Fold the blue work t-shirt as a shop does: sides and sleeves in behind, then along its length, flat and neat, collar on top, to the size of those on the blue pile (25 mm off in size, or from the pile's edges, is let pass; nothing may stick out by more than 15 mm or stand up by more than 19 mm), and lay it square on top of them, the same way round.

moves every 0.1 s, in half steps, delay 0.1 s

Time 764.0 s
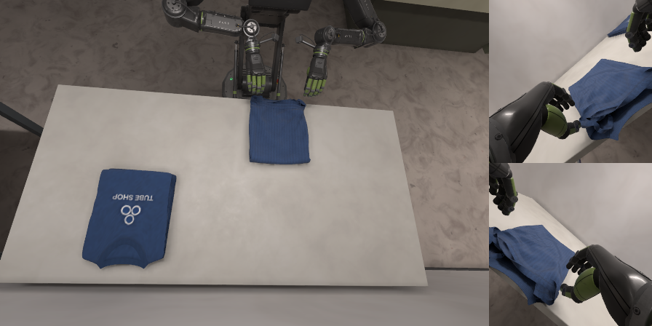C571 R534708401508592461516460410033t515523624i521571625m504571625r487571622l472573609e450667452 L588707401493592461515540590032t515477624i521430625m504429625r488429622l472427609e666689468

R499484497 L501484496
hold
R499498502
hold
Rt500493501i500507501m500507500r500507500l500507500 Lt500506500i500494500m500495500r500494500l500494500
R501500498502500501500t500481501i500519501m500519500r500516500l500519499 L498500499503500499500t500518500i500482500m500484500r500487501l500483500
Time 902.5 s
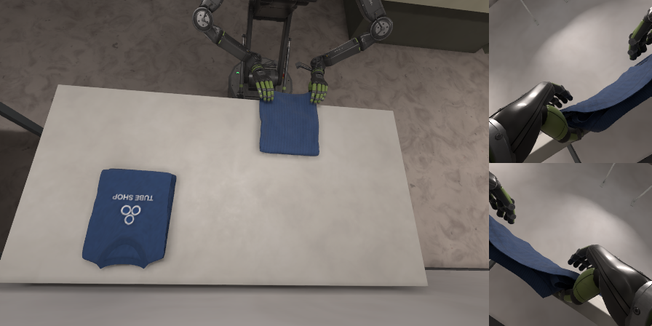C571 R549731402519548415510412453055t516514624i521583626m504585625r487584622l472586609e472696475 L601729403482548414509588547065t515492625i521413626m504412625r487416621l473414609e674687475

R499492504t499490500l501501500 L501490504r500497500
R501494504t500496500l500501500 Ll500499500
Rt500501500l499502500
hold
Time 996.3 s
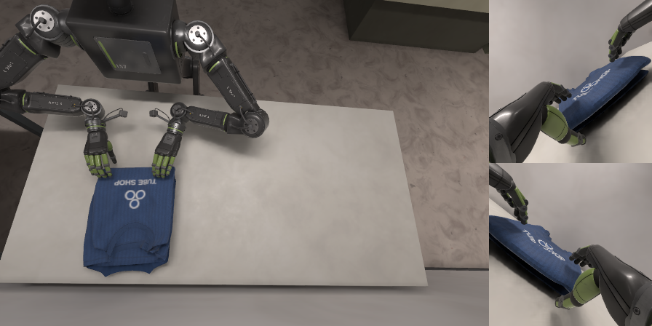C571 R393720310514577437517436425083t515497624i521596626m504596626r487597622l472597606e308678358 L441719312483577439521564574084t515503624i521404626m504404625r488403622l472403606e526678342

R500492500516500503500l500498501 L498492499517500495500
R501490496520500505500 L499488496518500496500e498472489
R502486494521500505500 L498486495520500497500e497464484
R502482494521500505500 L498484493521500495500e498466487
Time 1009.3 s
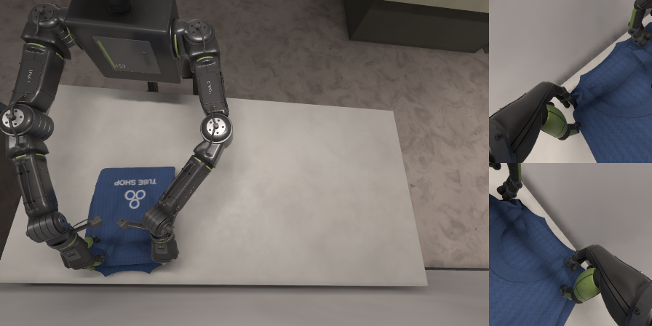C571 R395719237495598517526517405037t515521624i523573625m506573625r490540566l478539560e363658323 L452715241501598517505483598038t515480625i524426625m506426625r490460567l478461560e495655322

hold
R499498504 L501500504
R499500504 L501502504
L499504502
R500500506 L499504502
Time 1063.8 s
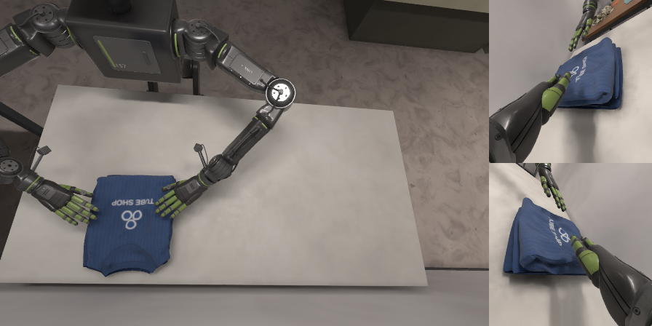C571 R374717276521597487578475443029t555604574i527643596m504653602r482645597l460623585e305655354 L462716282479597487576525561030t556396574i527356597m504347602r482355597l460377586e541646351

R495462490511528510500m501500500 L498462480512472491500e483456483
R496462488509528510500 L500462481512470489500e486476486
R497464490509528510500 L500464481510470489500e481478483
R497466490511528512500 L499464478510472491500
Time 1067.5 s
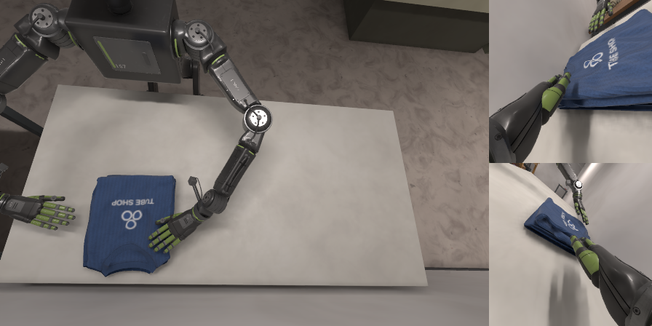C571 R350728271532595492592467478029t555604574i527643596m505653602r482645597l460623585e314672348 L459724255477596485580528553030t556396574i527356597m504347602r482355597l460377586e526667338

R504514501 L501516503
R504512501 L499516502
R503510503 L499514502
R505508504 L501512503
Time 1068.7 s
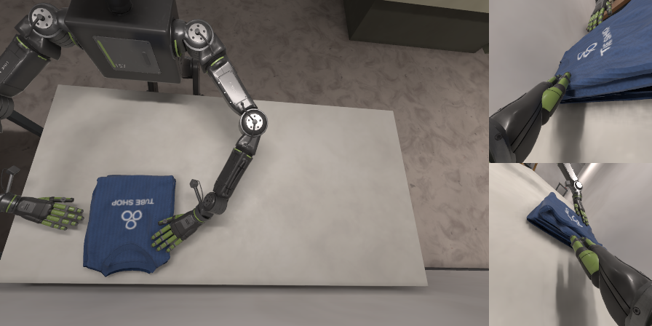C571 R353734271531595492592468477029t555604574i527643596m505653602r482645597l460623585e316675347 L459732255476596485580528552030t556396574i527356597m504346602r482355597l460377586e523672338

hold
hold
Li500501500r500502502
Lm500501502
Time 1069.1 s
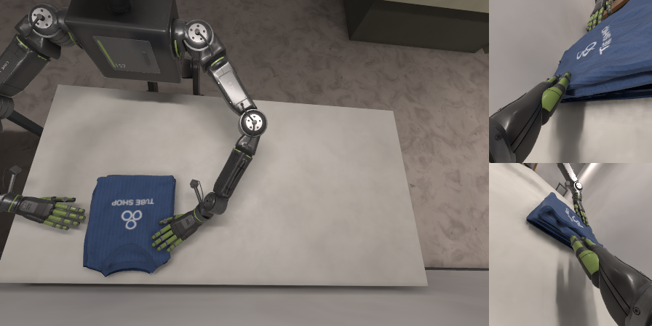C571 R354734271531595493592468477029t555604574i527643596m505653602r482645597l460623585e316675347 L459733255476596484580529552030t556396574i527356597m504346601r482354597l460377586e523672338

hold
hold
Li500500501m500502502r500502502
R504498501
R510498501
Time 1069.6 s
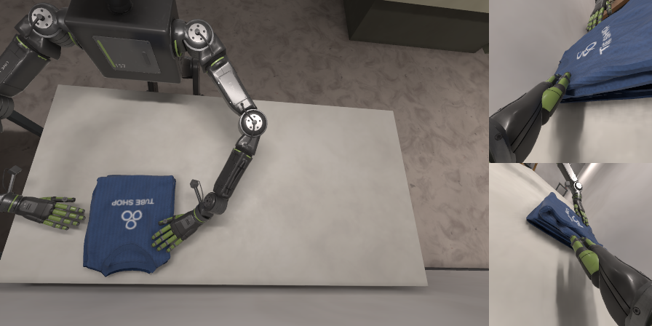C571 R354734271531595492592468477029t555604574i527643596m505653602r482645597l460623585e316675347 L459733255476596484580529552030t556396574i527356596m504346602r482355597l460377586e523672338

R516498503 Lr500502503
R518498502
R520498503
R522498504
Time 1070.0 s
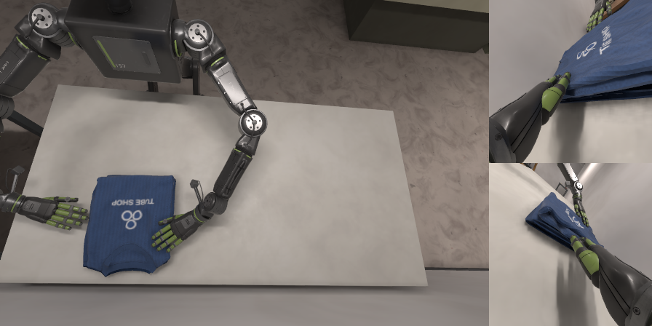C571 R357735271531595493592468477029t555604574i527643596m505653602r482645597l460623585e316675347 L459733255476596484580529552030t556396574i527357597m504347602r482355597l460377586e523672338

R518498502498500499500 Lm500501502
R514500503
R512500502
R510500501 Lm500502502
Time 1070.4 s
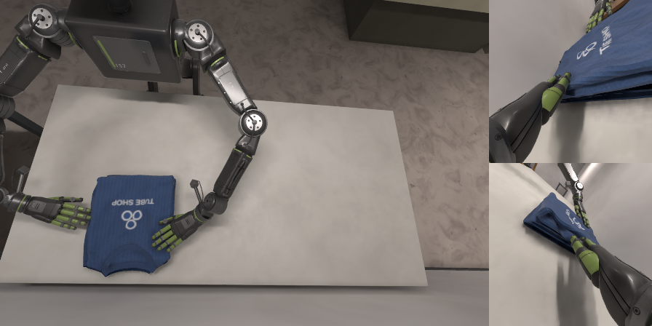C571 R361735271531595492592467478029t555604574i527643596m505653602r482645597l460623585e317676347 L459733255476596484580529552030t556396574i527357597m504346602r482355598l460377586e523672338

R508502503 Lr500502502
R506504502
R506504502
hold
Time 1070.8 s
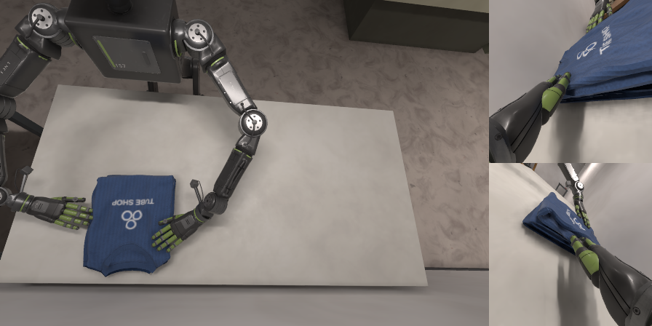C571 R362736271532594492592467478029t555604574i527643596m505654602r482645597l460623585e317676347 L459733255476596484580529552030t556396574i527357597m504347602r482355598l460377586e523672338

R503502503m499500501
hold
Ri500500501
Rm500498502
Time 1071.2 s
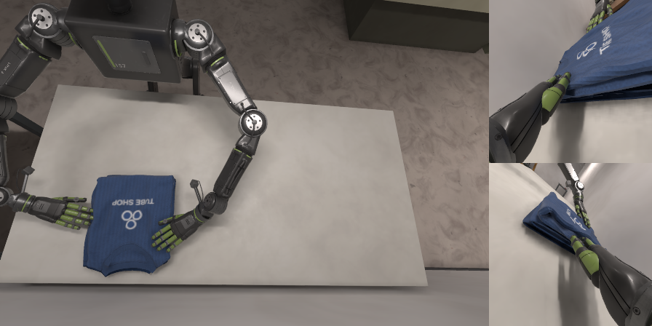C571 R362736271532594492592467478030t555604574i527644596m504655601r482645597l460623585e317677347 L459733255476596484580529552030t556396574i527357597m504347602r482355598l460377586e523672338

hold
Rm501498501
Ri499499501 Lm501501501
hold
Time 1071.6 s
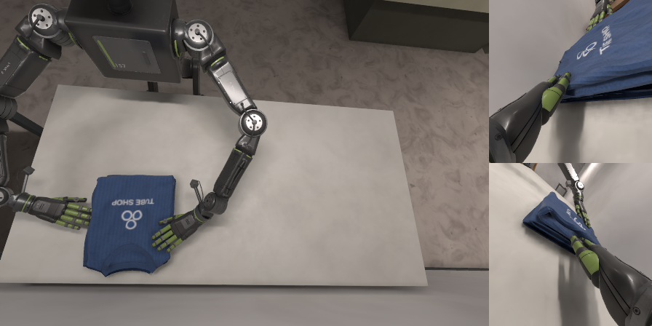C571 R363736271532594492592467478029t555604574i527644597m504653602r482645597l460623585e317677347 L459733255476596484580529552030t556396574i527357597m504347602r482355597l460377586e523672338

Ri500499501
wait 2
Rm501500501
R504498501
R506498502
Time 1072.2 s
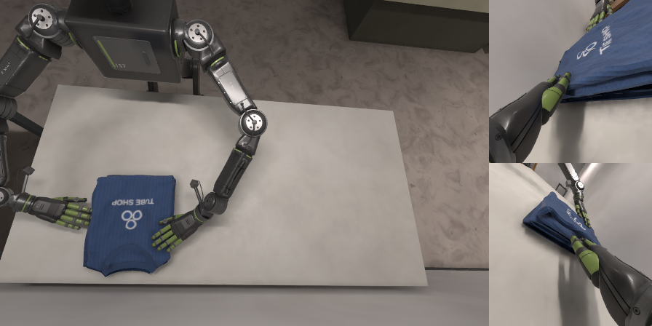C571 R363736271532594492592467478029t555604574i526643597m504653602r482645597l460623585e317676347 L459733255476596484580529552030t556396574i527357597m505346602r482355597l460377586e523672338

R508498503i501500500 Li500500499m500502502
R508498503
R508498503i500500499
R509498503
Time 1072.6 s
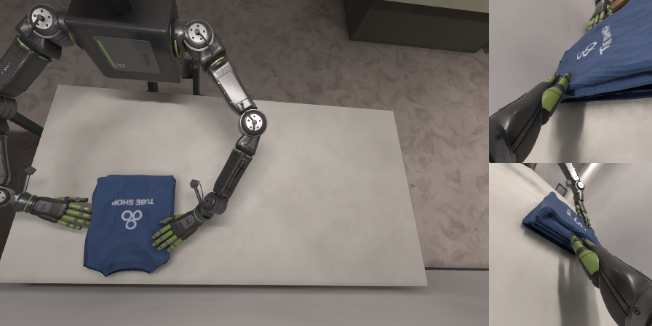C571 R364736271532594492592467478029t555604574i527643597m505653602r482645597l460623585e317677347 L459733255476596484580529552030t556396574i527357596m504347602r482355597l460377586e523672338

R510498501 Li500500501
R508498501
R508498501
R509498503m500499500
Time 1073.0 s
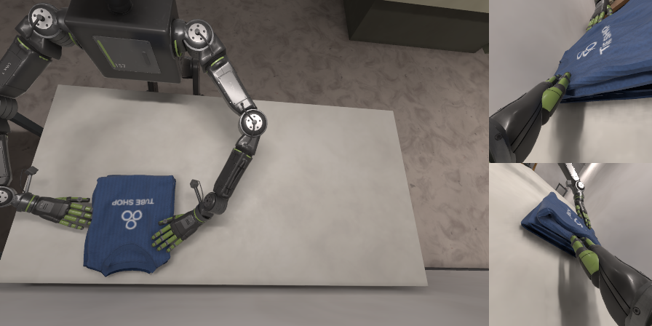C571 R366736271532594492592467478029t555604574i527643597m505653602r482645597l460623585e318677347 L459733255476596484580529552030t556396574i527356597m504347602r482355597l460377586e523672338

R509498503
R508498503 Lm500501501
R508498503m500501500
R508498503
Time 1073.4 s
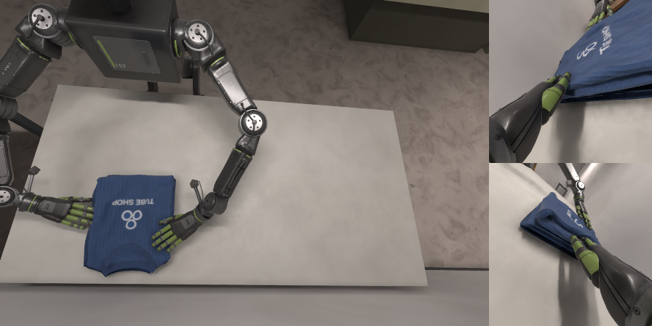C571 R367736271532594492592467478030t555604574i527643596m504654601r482645597l460623585e318677347 L459733255476596484580529552030t556396574i527356597m504347602r482355597l460377586e523672338

R506498502
R504498501m500499501 Lm500501502r499502501
hold
Rm500499501
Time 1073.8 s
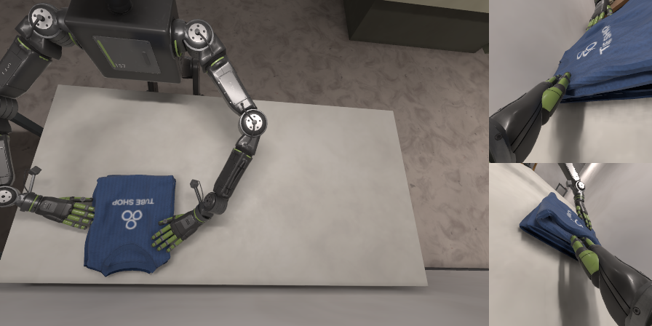C571 R368736271532594492592467478030t555604574i527643596m504654601r482645597l460623585e318677347 L459733255476596484580529552030t556396574i527356597m504346602r482355597l460377586e523672338

Lm500502502
Rm500499501 Lr500502503
R502500501500500500500
R502502501501500498500
R501504503499500496500m500499501
R504504501498500495500m500498501
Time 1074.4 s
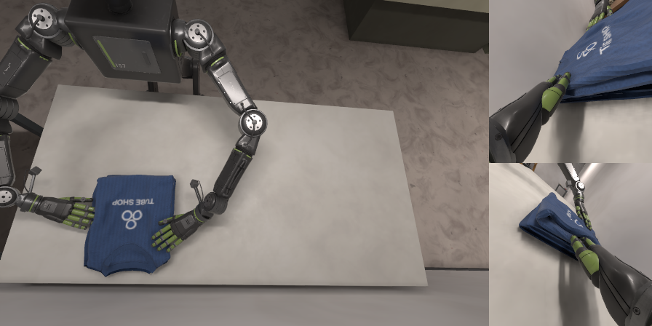C571 R368737271534594492591465478029t555604574i527643596m504654601r482645597l460623585e318678347 L459733255476596484580529552030t556396574i527356597m504347602r482356598l460377586e523672338

R504504501498500495500e506502496
R504506501499500496500 Lr501501502
R502506501499500496500m501499502
R502506501498500495500i500500501
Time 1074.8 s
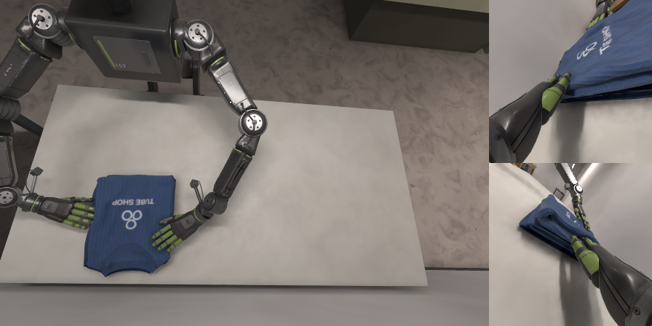C571 R369738271538592491590461478029t555604574i527643596m504653601r482645597l460623585e319679347 L459733255476596484580529552030t556396574i527356597m504347602r482355597l460377586e523672338

R504504501498500495500e508516501
R504504501499500496500r500499501e513520500 Lr500502502
R504506501501500496500m500499502
R504504501499500497500
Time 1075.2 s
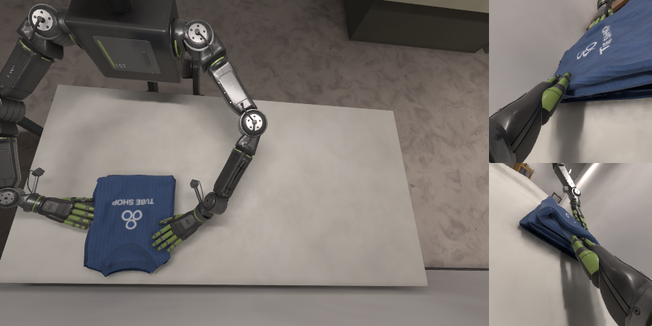C571 R369739271542590490588457478030t555604574i527644597m505653602r483645597l460623585e321683347 L459733255476596484580529552030t556396574i527356597m504347602r482355598l460377586e523672338

hold
Rm500499501
Ri501499501m500499500
Lr500502501
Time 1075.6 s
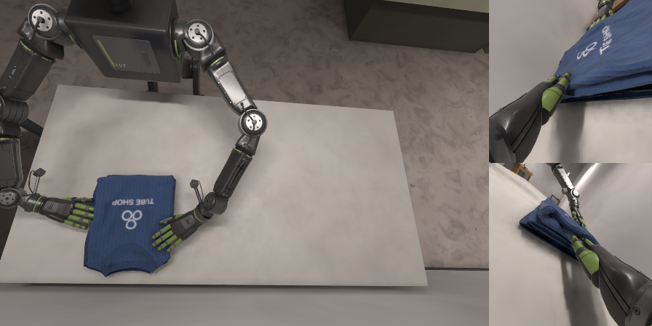C571 R370740271544589489587455479030t555604574i527644596m505654602r482645597l460623585e321683347 L459733255476596484580529552030t556396574i527356597m504347602r482355598l460377586e523672338

Rm500498501 Lm500502501
R499496502m500498502
R499492502501500504500 Lr500501502
R499490502
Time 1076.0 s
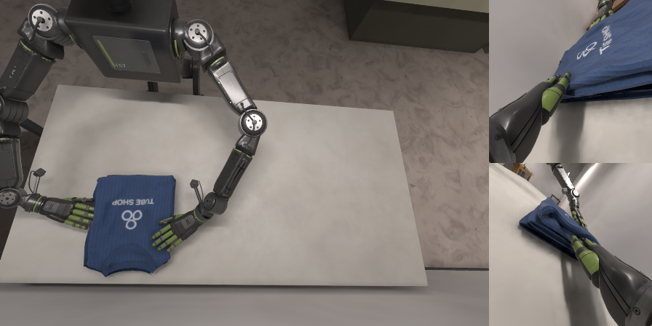C571 R370739271543590489587456479029t555604574i527644597m505653602r482645597l460623585e321683347 L459733255476596484580529552030t556396574i527356597m504347601r482355597l460377586e523672338

R499488502501500503500i500499501 Lm500501502
R499486502501500503500
R499486502501500504500i499500500m500501500
R497490501i500501499m500501499
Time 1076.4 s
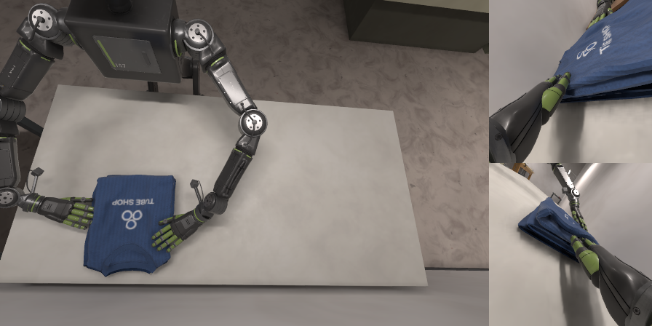C571 R369737271541591490588458478028t555604574i527643598m505652603r482644598l460623585e319681348 L459733255476596484580529552030t556396574i527356597m504347602r482355597l460377586e523672338

R495492502i500501499 Lr500502502
R487494502
R480494502
R475496500
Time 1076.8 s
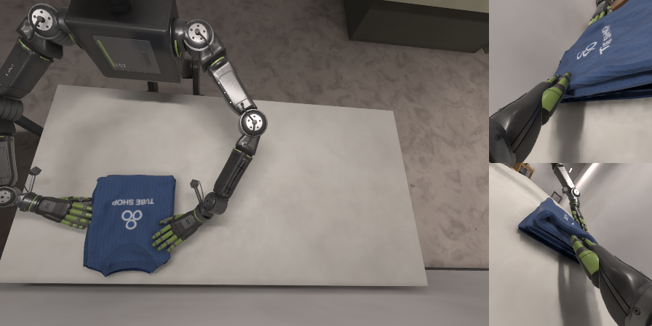C571 R366736271540591490588459478029t555604574i527643597m505653602r482644598l460623585e319680348 L459733255476596484580529552030t556396574i527356597m504347602r482355597l460377586e523672338

R473496499
R475494498501500503500 Lm500501502
R475494498501500504500
R475494498501498504500
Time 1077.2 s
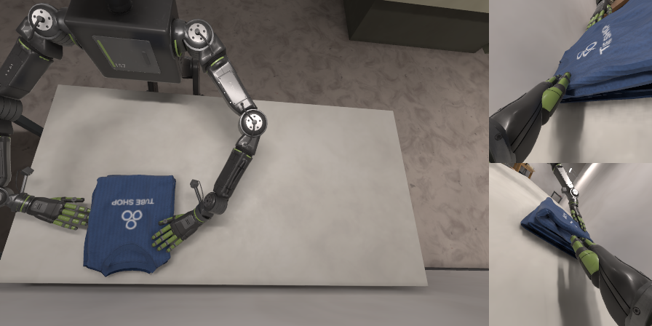C571 R361735270539592490589460478029t555604574i527643597m505653602r482644598l460623585e319679347 L459733255476596484580529552030t556396574i527356597m504346602r482355597l460377586e523672338

R475492498501500504500
R480492495501502504500 Lm500501501
R482492491502504505500 Lm500501500
R485492488502504505500
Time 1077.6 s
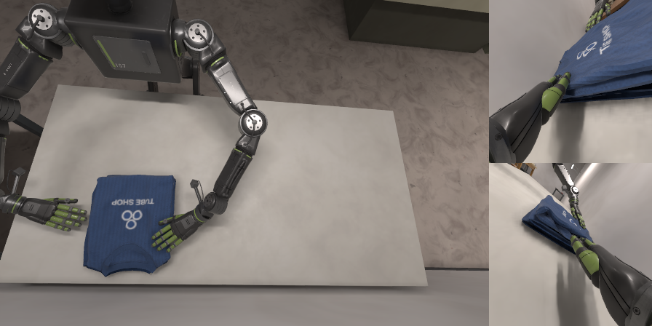C571 R356735269536593490590463477029t555604574i527643597m505653602r482644598l460623585e319678346 L459733255476596484580529552030t556396574i527356597m504347602r482355597l460377586e523672338

R486492486502506507500 Lm500501501
R488492485500508506500
R488492485501506504500
R490494486501506504500
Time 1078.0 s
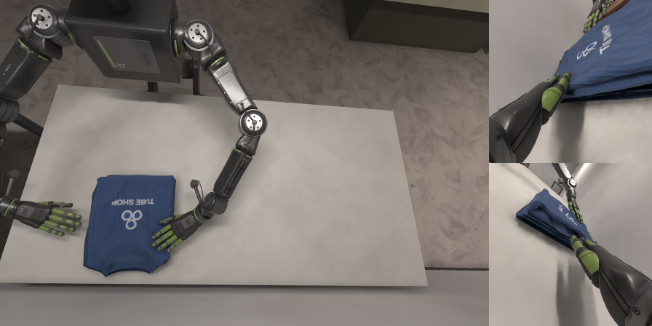C571 R352733266532594490590467473029t555604574i527643597m505653602r482644598l460623585e321676344 L459733255476596484580529552030t556396574i527356597m504346602r482355597l460377586e523672338

R495494485501506504500
R496494492
hold
R501498503
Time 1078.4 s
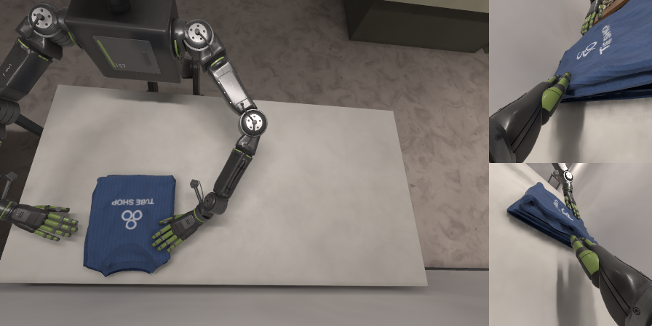C571 R351733263529595490590469470029t555604574i527643597m505653602r482644598l460623585e322675343 L459733255476596484580529552030t556396574i527356597m504347602r482355597l460377586e523672338

Lm500502502
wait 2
R501494504502502501500
R502490507501506503500
R499488508501506503500
R499488510501506503500e479488512
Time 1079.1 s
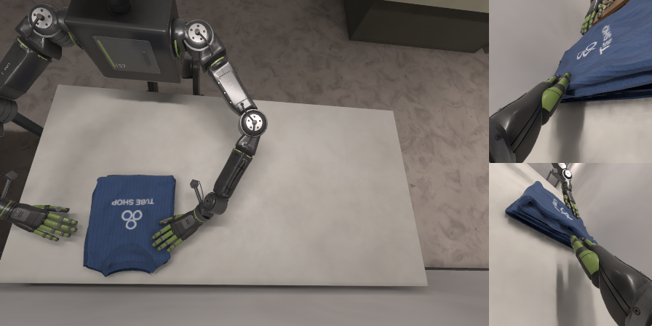C571 R351732264528596490589470467029t555604574i527643597m505653602r482644598l460623585e319675345 L459733255476596484580529552030t556396574i527356597m504347602r482355597l460377586e523672338

R501484509501508503500
R503480510501508503500
R502478511499508502500
R502478511499508502500 Lm500501501
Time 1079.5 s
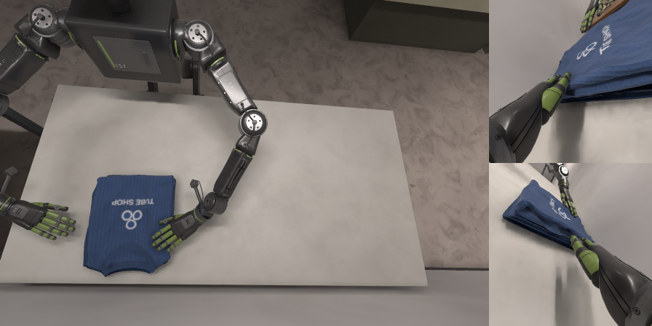C571 R351728265525596489588472461029t555604574i527643597m505653602r482644598l460623585e313672349 L459733255476596484580529552030t556396574i527356597m504347602r482355597l460377586e523672338

R504476512501508503500
R504474512501508504500
R506472513501510504500
R508470513502514505500
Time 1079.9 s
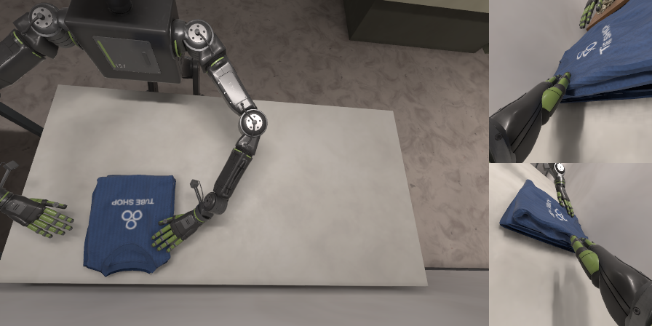C571 R352723268522597488586475455029t555604574i527643597m505653602r482644598l460623585e308668353 L459733255476596484580529552030t556396574i527356597m504347602r482355597l460377586e523672338

R511468512506522506500 Lm500501502
R516466510510530508500
R525462509510532508500
R532460507510532508500e495450496
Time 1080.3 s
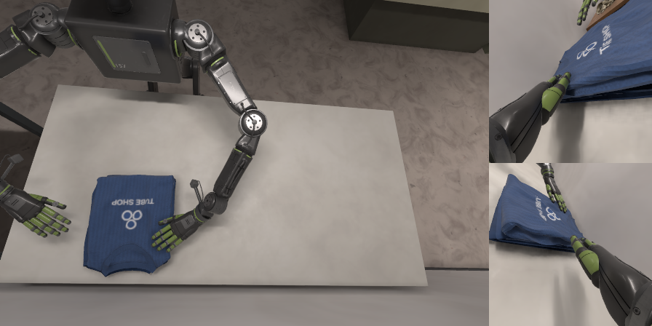C571 R355716270514599490576483437029t555604574i527643597m505653602r482644598l460623585e304660357 L459733255476596484580529552030t556396574i527356597m504346602r482355597l460377586e523672338

R537460504510530508500
R537462503508528507500
R539464503508528507500 Lm500501501
R539462503508526507500
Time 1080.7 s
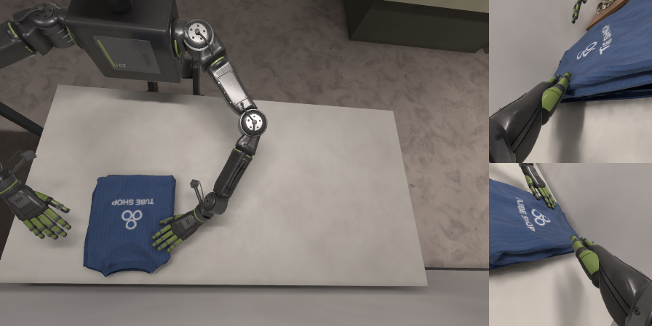C571 R362709270506600495561492421029t555604574i527643597m505653602r482644598l460623585e305651354 L459733255476596484580529552030t556396574i527356597m504346602r482355597l460377586e523672338

R537464503506524506500 Lm500502501
R533468503506522506500
R529470502504520506500
R523476502503514503500
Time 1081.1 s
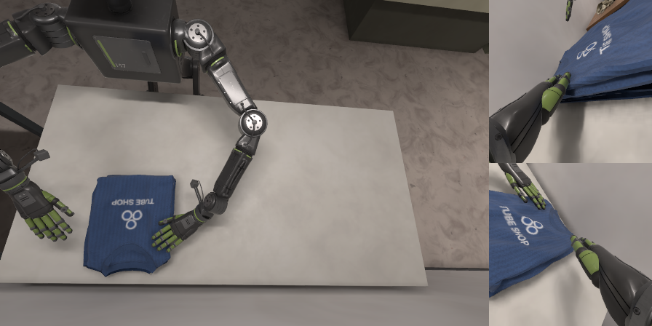C571 R369702270501600499547498412029t555604574i527644597m505653602r482644598l460623585e309645349 L459733255476596484580529552030t556396574i527356597m504347602r482355597l460377586e523672338

hold
R503496503502502501500
hold
hold
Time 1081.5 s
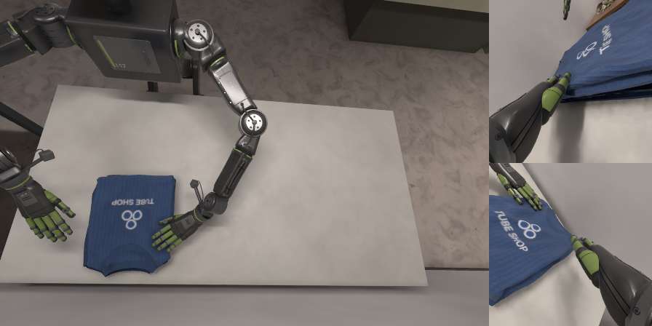C571 R371700270500600500544500410029t555604574i527644597m505653602r482644598l460623585e310644348 L459733255476596484580529552030t556396574i527356597m504347602r482355597l460377586e523672338

R487510506497492497500
R475520510495486496500 Lm499501502
R467528514495482496500e478514526
R465530515494478494500 Li500501500
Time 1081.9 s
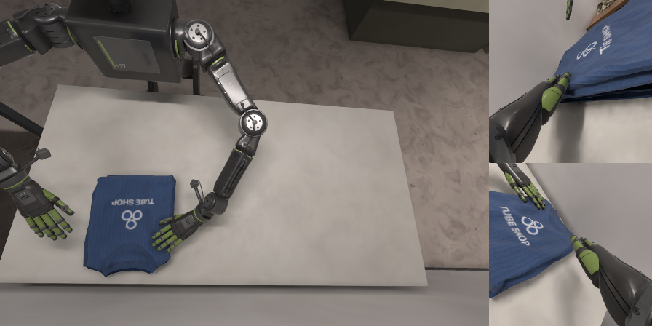C571 R366704272502600497552497415029t555604574i527644597m505653602r482644598l460623585e306646352 L459733255476596484580529552030t556396574i527356597m504347602r482355597l460377586e523672338

R463534515494476494500
R463534515493474491500
R463536515493472491500 Li500499500m500501501
R463538515492472493500
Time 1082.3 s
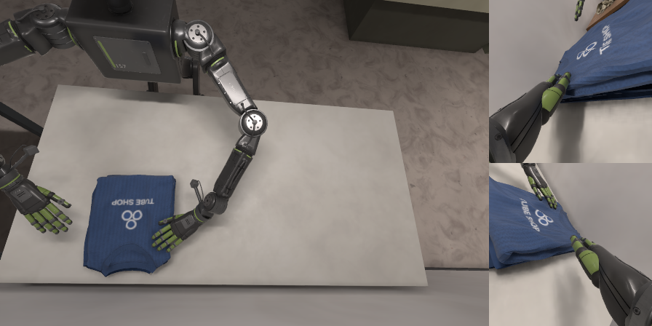C571 R358712275510599493567489427029t555604574i527644597m505653602r482644598l460623585e301653359 L459733255476596484580529552030t556396574i527356596m504347602r482355597l460377586e523673338

R466538513490470492500
R471536511490468492500
R480532508490468492500
R490530505491468490500 Li500500499
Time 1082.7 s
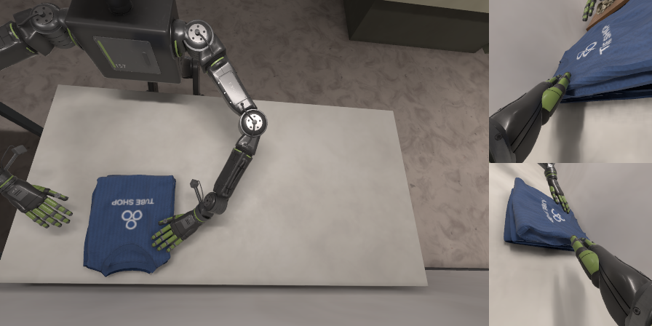C571 R352721277518598489581479445029t555604574i527644597m505653602r482644598l460623585e301662362 L459733255476596484580529552030t556396574i527356597m504347602r482355597l460377586e523673338

R496530501492474493500 Lm501501501
R499528497496482494500e517520481 Li500501500
R499524497498486495500
R499522496498486495500 Li500500501
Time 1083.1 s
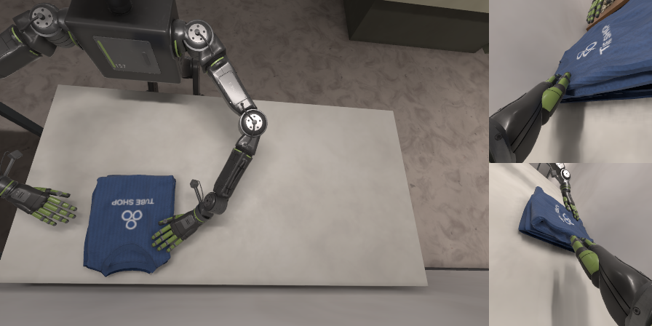C571 R351727276525596489587472460029t555604574i527644597m505653602r482644598l460623585e304667359 L459733255476596484580529552030t556396574i527357596m505347602r482355597l460377586e523672338

R502522494499486497500
R505518493499488497500
R505514493499488496500 Lr500502503
R505514493498490495500 Lm500501501
